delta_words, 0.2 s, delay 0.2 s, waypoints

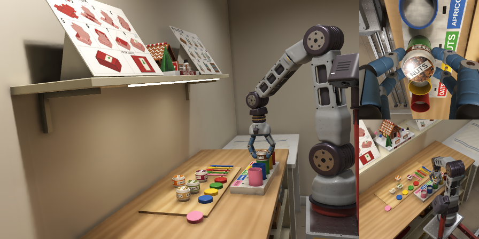R 343 350 1438, 2 100 0, -91 2 42, 39, tips 19 -28 146, 18 27 146, -18 27 146, -18 -28 146. Base. Camera 467, -1 11 99, 100 9 0

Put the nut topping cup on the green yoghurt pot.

R down 2 tipleft 1 close 14t500502499i500497499m500496499r500504499 B500500500
